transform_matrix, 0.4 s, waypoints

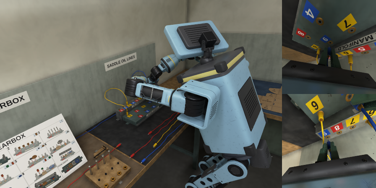R 658 -175 114, 56 -15 -82, 26 96 1, 12. L 597 -75 82, 28 -50 -82, 87 50 -1, 11. Base. Camera -248 944 760, 60 -67 -44, -77 -63 -8
right matrix: -0.789 0.263 0.555 0.658 0.219 0.965 -0.145 -0.175 -0.574 0.007 -0.819 0.114; gripper: 0.012
left matrix: -0.417 0.866 0.275 0.597 0.708 0.500 -0.499 -0.075 -0.570 -0.013 -0.822 0.082; gripper: 0.011
base: 0.000 0.000 0.000

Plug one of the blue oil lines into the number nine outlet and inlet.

right matrix: -0.790 0.263 0.554 0.658 0.220 0.965 -0.146 -0.177 -0.573 0.007 -0.819 0.101; gripper: 0.000
left matrix: -0.411 0.866 0.284 0.598 0.704 0.500 -0.505 -0.073 -0.579 -0.008 -0.815 0.068; gripper: 0.000
